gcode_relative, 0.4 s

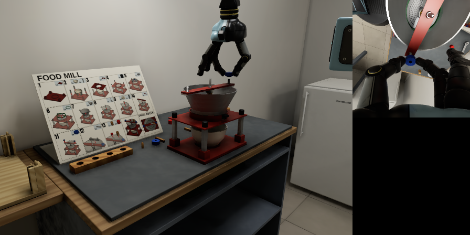R 484 -201 279, 1 -17 -98, 100 3 0, 24, tips 0 -26 175, 30 96 176, 0 21 177, -30 94 176. Base. Camera 175 722 393, 47 -83 -29, -87 -50 0

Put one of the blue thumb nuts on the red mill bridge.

G91 G1 X0.2 Y0.7 Z-7.2 A0.0 B0.0 C0.0 S9.0
